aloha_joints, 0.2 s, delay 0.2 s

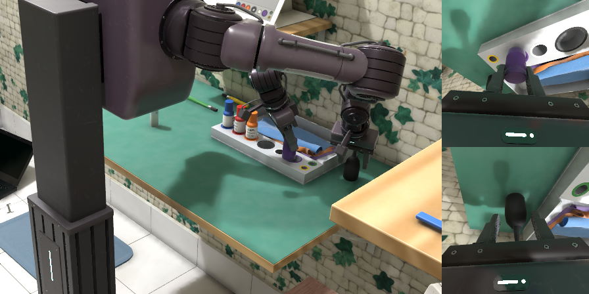R joints 80 52 -108 88 -39 -12 102, 586 -255 58, 39 14 -91, -33 94 0, 54. L joints 49 4 -67 81 -68 -56 106, 490 -118 89, 36 -21 -91, 50 86 0, 34. Torso joints 810. Base. Camera -694 -990 852, 64 61 -48, 71 -71 5
[0.856, 0.075, -1.162, 1.407, -1.190, -0.976, 1.851, 0.31, 1.389, 0.901, -1.891, 1.528, -0.676, -0.203, 1.789, 0.49, 0.810, 0.000, 0.000, 0.000]

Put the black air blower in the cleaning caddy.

[0.878, 0.054, -1.165, 1.352, -1.150, -0.954, 1.806, 0.00, 1.388, 0.878, -1.929, 1.503, -0.637, -0.197, 1.793, 0.49, 0.809, 0.000, 0.000, 0.000]
